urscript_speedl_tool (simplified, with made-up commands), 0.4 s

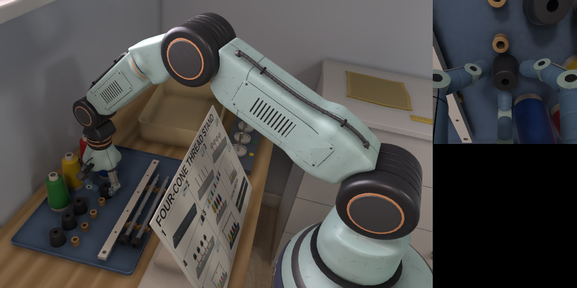R -234 711 686, 1 100 0, -70 1 71, 39, tips 0 -28 147, 24 14 146, -24 14 146. Base. Camera 751, 6 61 79, 99 -10 0

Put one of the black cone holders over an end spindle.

speedl(in_tool([0.001, 0.000, 0.011, 0.00, 0.00, 0.00]), a=5)
rq_move(186)
set_thumb([0.000, 0.008, 0.000])
set_index([-0.006, -0.003, 0.000])
set_middle([0.005, -0.003, 0.000])
set_base([0.000, 0.000, 0.000])
